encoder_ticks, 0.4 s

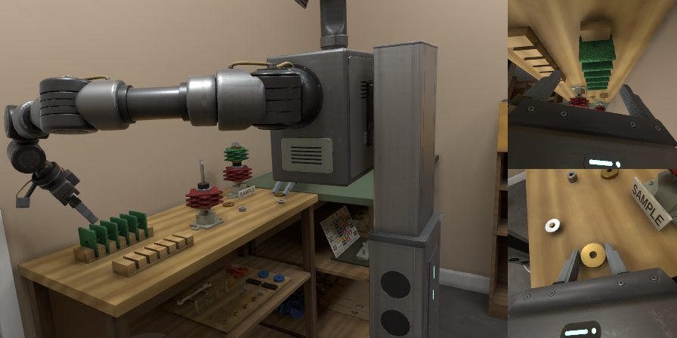R joints 84 70 -126 82 -20 47 -141, 470 -441 16, 15 75 -64, 98 -20 0, 45. L joints 93 39 -103 56 -69 42 4, 629 323 139, -2 -58 -81, 95 -27 17, 110. Torso joints 719. Base. Camera -313 910 418, 55 -82 -19, -84 -55 -6
3001,2839,617,2977,1824,2578,439,45,3104,2487,872,2682,1259,2528,2093,110,719,0,0,2048

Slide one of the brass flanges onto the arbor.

2999,2839,618,2976,1826,2579,439,40,3060,2445,806,2539,1288,2628,2203,110,720,0,0,2048
